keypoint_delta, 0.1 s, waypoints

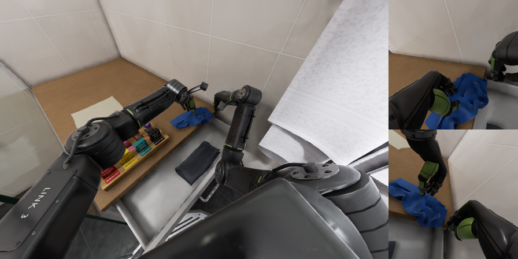R 121 451 515, -8 98 21, -48 -22 85, 0, tips 14 43 123, 22 52 126, 3 50 125, -13 51 122, -28 53 110. L -5 459 515, 28 96 -1, 8 -3 -100, 17, tips 14 -31 124, 22 -64 127, 4 -62 126, -13 -63 122, -29 -64 110. Base. Head -25 50. Camera 1351, 0 77 64, 100 0 0

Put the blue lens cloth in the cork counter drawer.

R500500500501500500501500500t501504499i499498499m500500500r500500500l500500500 L501504496484505487485504517t500509500i500492499m500495498r500491500l500494500 B500500500 E499500
